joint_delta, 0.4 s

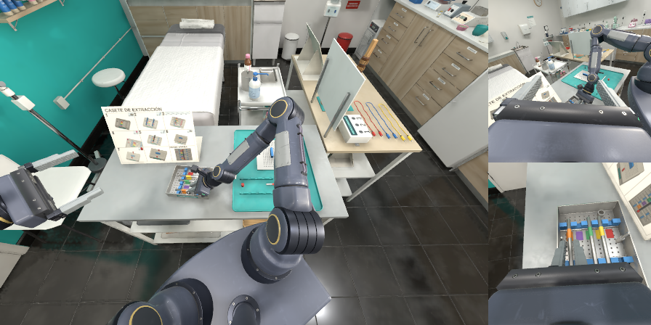R joints 27 66 30 117 2 -20 101, 470 -20 56, 44 60 -67, 81 -59 0, 15. L joints 11 8 -14 110 63 85 40, 413 175 436, 25 -96 -16, -94 -20 -27, 110. Torso joints 584. Base. Head -32 55. Camera 34 -37 786, 49 -30 -82, -52 -85 0

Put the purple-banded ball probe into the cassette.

R560410538482460689452500 B500500500
